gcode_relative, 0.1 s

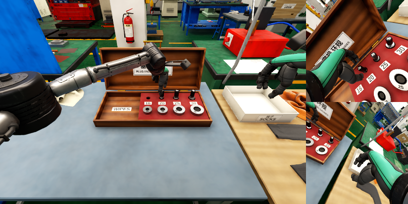R 491 -355 205, 0 0 -100, 100 -5 0, 32, tips 15 23 124, 24 70 125, 6 70 125, -10 40 66, -21 40 59. L 660 -41 89, 0 0 -100, -97 24 0, 44, tips 15 -18 124, 24 -76 125, 6 -76 125, -10 -40 66, -21 -39 60. Base. Head 0 33. Camera 151 0 450, 75 0 -66, 0 -100 0

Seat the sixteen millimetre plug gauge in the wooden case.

T1 G91 G1 X0.0 Y0.0 Z0.0 A0.0 B0.0 C0.0 S31.4
T2 G91 G1 X-4.2 Y6.3 Z8.5 A0.0 B0.0 C0.3 S43.8
